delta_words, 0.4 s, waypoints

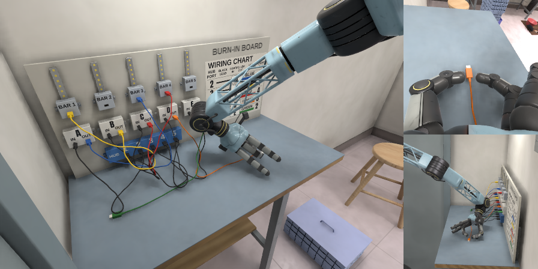R 205 484 664, 77 62 10, 24 -15 -96, 21, tips 0 -23 158, 30 124 157, 0 20 160, -30 124 157. Camera 505, -2 51 86, 100 3 0

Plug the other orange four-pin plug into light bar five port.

R right 4 down 12 tipaway 0t500500500i500499501m500500500r500499501
